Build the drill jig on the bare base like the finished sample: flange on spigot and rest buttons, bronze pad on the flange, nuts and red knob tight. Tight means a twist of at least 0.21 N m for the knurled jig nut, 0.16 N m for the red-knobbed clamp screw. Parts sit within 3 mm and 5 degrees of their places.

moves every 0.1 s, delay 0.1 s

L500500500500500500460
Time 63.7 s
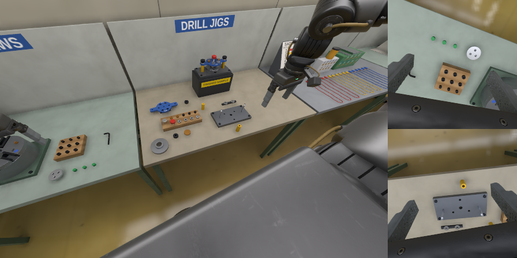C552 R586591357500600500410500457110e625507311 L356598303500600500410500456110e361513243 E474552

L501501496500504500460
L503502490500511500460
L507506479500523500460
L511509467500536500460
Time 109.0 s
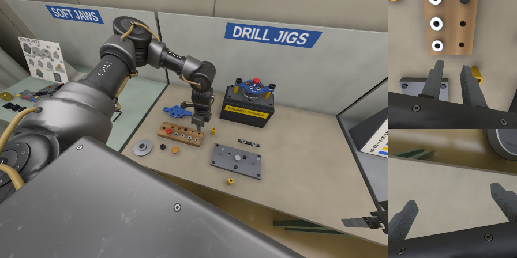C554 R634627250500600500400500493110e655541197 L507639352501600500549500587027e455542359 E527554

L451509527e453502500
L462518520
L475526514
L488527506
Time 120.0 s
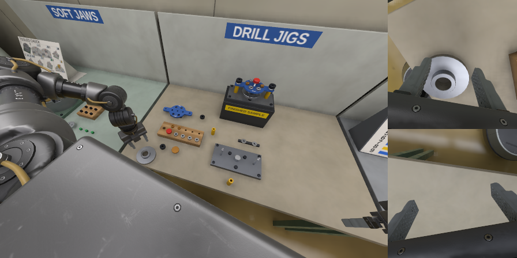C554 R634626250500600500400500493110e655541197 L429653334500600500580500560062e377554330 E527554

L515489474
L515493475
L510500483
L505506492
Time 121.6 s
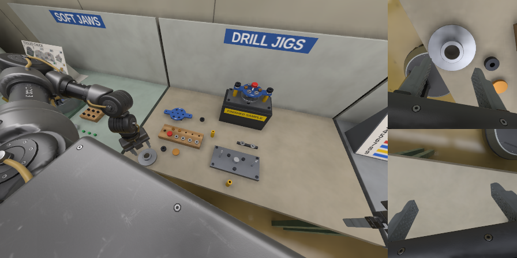C554 R634625250500600500400500493110e655540197 L436649324501600500580499560062e381554335 E527554

R500494500 L500494500
hold
hold
hold
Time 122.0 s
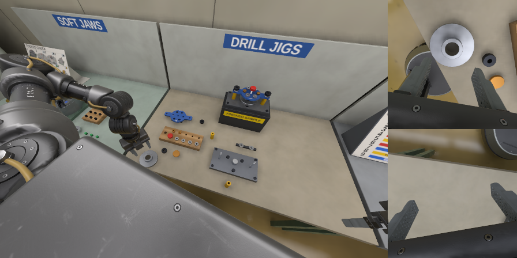C554 R634626250500600500400500493110e655541197 L435651324501600500580499560062e382555335 E527554

hold
L500505500
L499512500
L499523500
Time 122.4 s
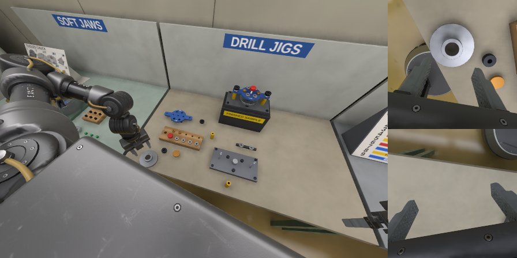C554 R634626250500600500400500493110e655541197 L435651324501600500580499560062e382555336 E527554

L500532500
L500539500e507524501
L499539500500500500500
L499533500
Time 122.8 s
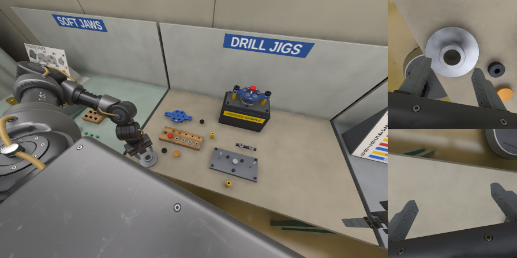C554 R634626250500600500400500493110e655541197 L435664324500600500580500560062e384561337 E527554

L500526500500500500500
L500519500
L500514500
L500507500
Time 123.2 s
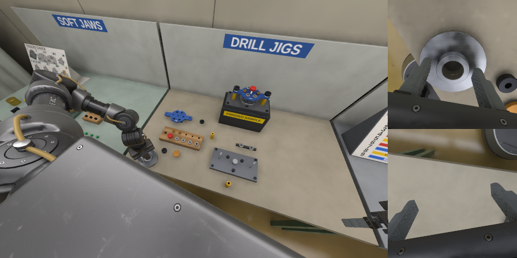C554 R634626250500600500400500493110e655541197 L435674324500600500580500560062e386568337 E527554

hold
hold
L500500500500500500460
L500500500500500500460
L500500500500500500460
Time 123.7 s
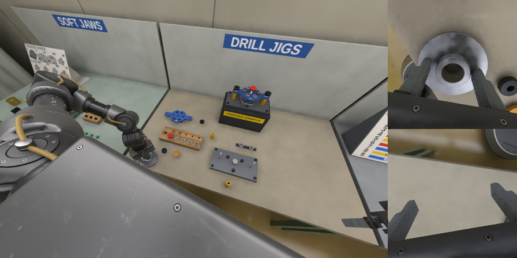C554 R634626250500600500400500493110e655541197 L435675324500600500580500560062e386569337 E527554

L500500499500500500460
L500500499500500500460
L500500499500500500490
L500500499500500500490
L500500499500500500490
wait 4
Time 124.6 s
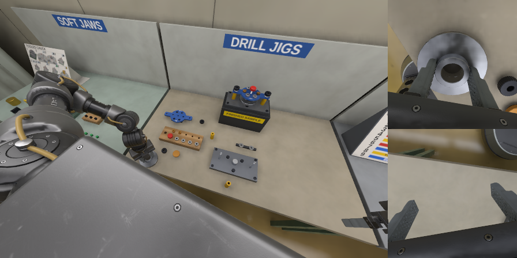C554 R634626250500600500400500493110e655541197 L435675324500600500580500560047e386569337 E527554

L500493500
L503486500
L514474500
L528468498
L544467497
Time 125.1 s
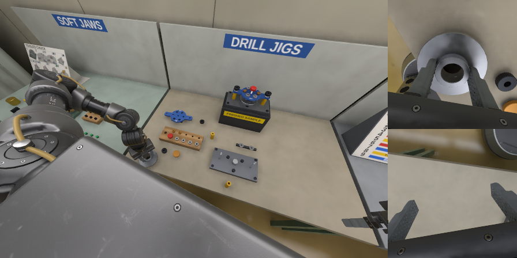C554 R634626250500600500400500493110e655541196 L437671323500600500580500560047e387567338 E527554

L555474497e565496539
L561480497e576497539
L562483496e582494534
L561483496e580491526
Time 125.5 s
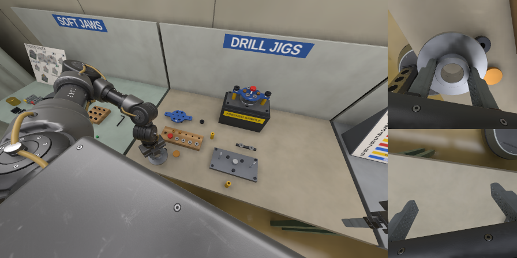C554 R634626250500600500400500493110e655541197 L455662322500600500580500560047e408566351 E527554

L561482495e578489519
L561482495e574487512
L560482495e569486506
L561482496e565483502
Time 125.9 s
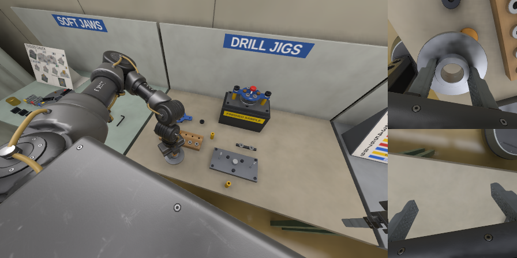C554 R634626250500600500400500493110e655541197 L478656321500600500580500560047e437563358 E527554

L561482496e563480497
L560483496e562473493
L560483495e558473490
L560482496500501499500e553480488
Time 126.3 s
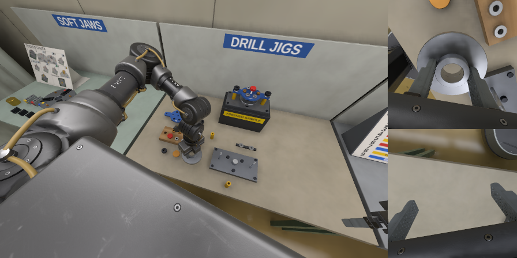C554 R634626250500600500400500493110e655541196 L501651319499600500580500560047e462556358 E527554

L561482496e547483485
Re500499499 L560482497e546487482
Re500500498 L559483496e545488480
L560483496e544489477
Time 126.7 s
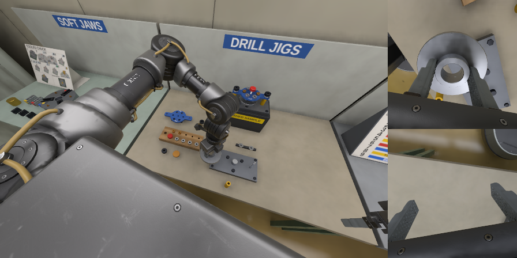C554 R634627250500600500400500493110e654541197 L524646318500600500580500560047e481550352 E527554

L560486496e543491475
L555496496e540497475
L547508496
L534521498
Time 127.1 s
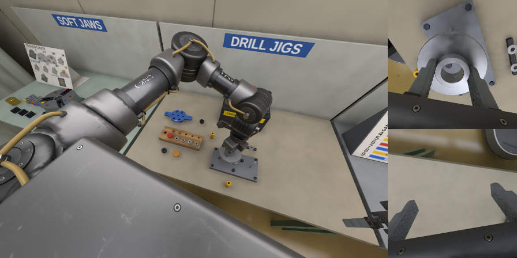C554 R634626250500600500400500493110e654540197 L546641317500600500580500560047e497546343 E527554

L521531499
L509536500
L502537500
L499531500
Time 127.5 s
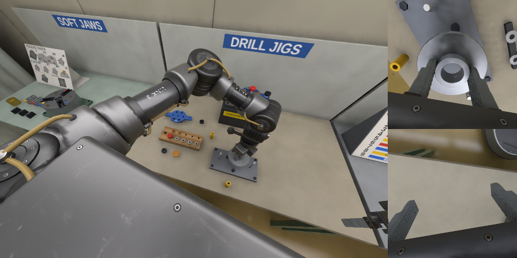C554 R634627250500600500400500493110e654540197 L556652316500600500580500560047e506555337 E527554

L498521500
L499510500
hold
hold
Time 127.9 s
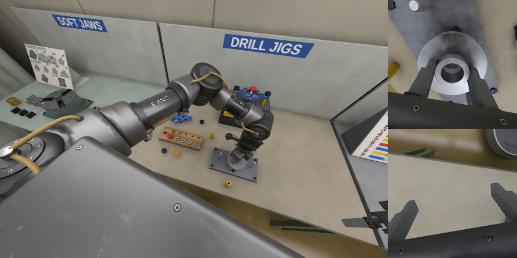C554 R634627250500600500400500493110e654540197 L556662316500600500580500560047e507563335 E527554

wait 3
L499497499
L498497499
hold
hold
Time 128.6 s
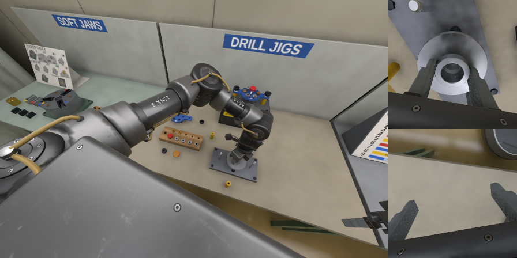C554 R634627250500600500400500493110e654540197 L556663316500600500580500560047e506563335 E527554

hold
hold
L499499500
L499500501
L499501501
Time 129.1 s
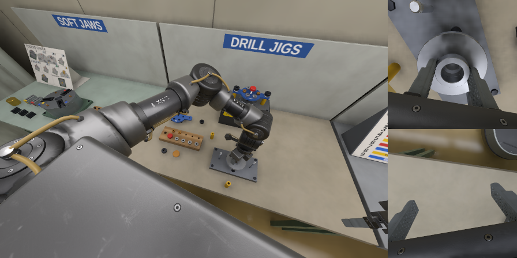C554 R634627250500600500400500493110e654540197 L556663316500600500580500560047e506563336 E527554

L499502501
L499502500
L500503499
L500502499
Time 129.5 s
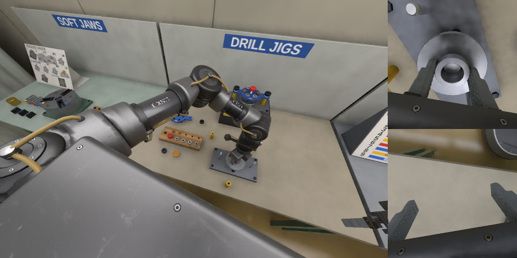C554 R634627250500600500400500493110e654540197 L556665316500600500580500560047e506564336 E527554

L499503500
L499502500
L499503500
L500503500
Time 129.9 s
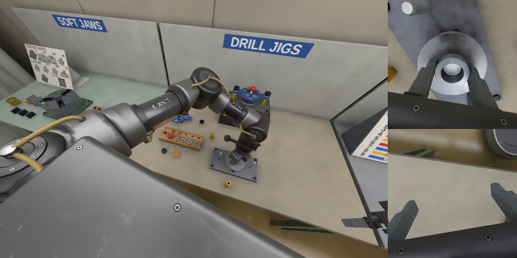C554 R634627250500600500400500493110e654540197 L556667316500600500580500560047e506566335 E527554

L500502500
hold
hold
L499500500500500500510
L499500500500500500509
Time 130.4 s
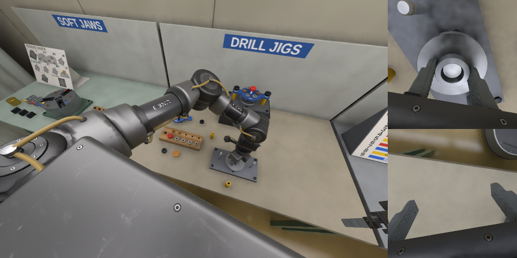C554 R634627250500600500400500493110e654540197 L556668316500600500580500560047e507567335 E527554

hold
hold
L500499500
L500494500
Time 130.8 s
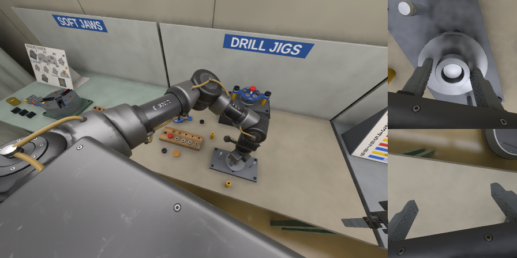C554 R634627250500600500400500493110e655540197 L556668317500600500580500560057e507567335 E527554

L500485500501500501500
L498470500
L494458500
L481454503
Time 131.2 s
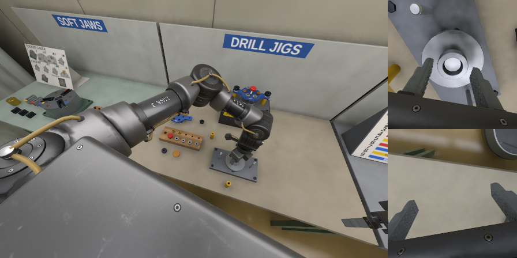C554 R634627250500600500400500493110e654540197 L555661316500600501580500560056e507563335 E527554

L467458506
L452474509
L443491510
L438505510
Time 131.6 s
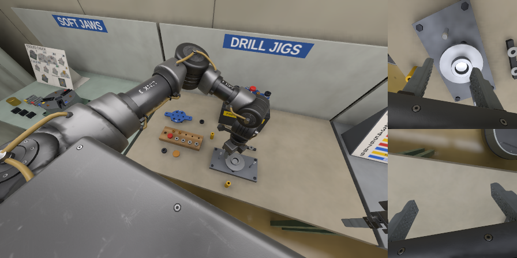C554 R634627250500600500400500493110e654540197 L542647319500600501580500560056e497553344 E527554

L437509511
L437511511e448504522
L438511510
L437511510
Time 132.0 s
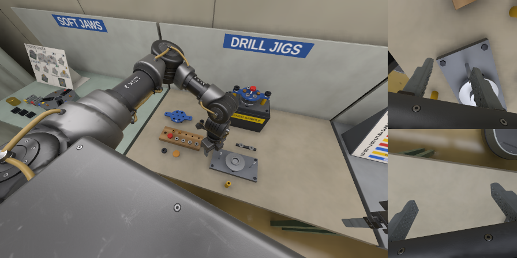C554 R634626250500600500400500493110e654540197 L519650323500600501580500560056e478554353 E527554

L438510510
L438510511
L438510511
L440512511e435505503
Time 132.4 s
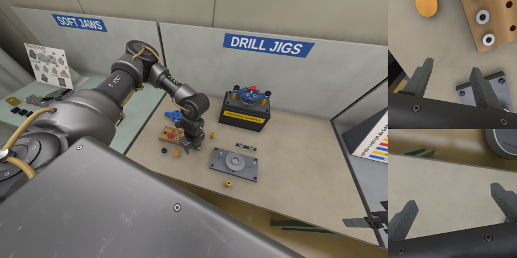C554 R634626250500600500400500493110e654540197 L496654327500600501580500560056e456556359 E527554

L444516510
L457523508
L471530505
L486529502
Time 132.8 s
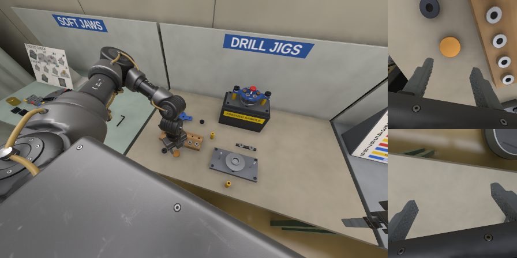C554 R634626250500600500400500493110e655540197 L477661330499600500580500560056e434561359 E527554

L495522501
L500512500
hold
hold
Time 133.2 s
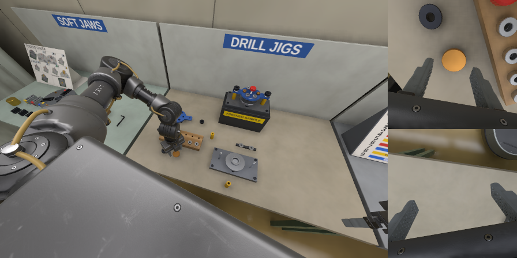C554 R634626250500600500400500493110e654540197 L474669331499600500580501560056e429567357 E527554

hold
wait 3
L501500500
hold
L501500500
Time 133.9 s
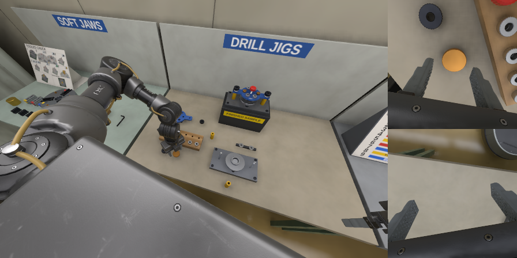C554 R634626250500600500400500493110e655540197 L474669331499600501580500560056e429567357 E527554

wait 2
L500504501
L500508501500500499500
L500514501
L500517502
